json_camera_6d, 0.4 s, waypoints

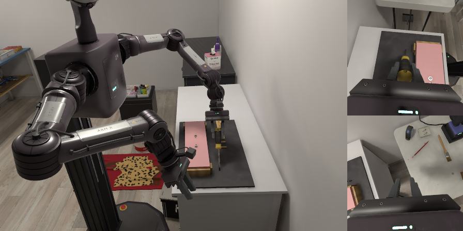R 54 248 846, 49 82 30, -33 49 -80, 26. L 213 98 1251, 4 100 -7, -100 4 8, 31. Base. Camera 863, -7 -86 -50
{"right": {"position": [0.054, 0.248, 0.846], "rotation": [0.805, -0.295, -0.514, -0.333, 0.493, -0.804], "gripper": 0.026}, "left": {"position": [0.213, 0.098, 1.251], "rotation": [-0.081, -0.065, -0.995, -0.996, 0.043, 0.079], "gripper": 0.031}, "base": [0.000, 0.000, 0.000]}

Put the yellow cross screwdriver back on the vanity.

{"right": {"position": [0.055, 0.247, 0.847], "rotation": [0.803, -0.301, -0.514, -0.332, 0.491, -0.806], "gripper": 0.026}, "left": {"position": [0.218, 0.117, 1.302], "rotation": [-0.075, -0.032, -0.997, -0.996, 0.040, 0.074], "gripper": 0.000}, "base": [-0.001, 0.001, 0.001]}
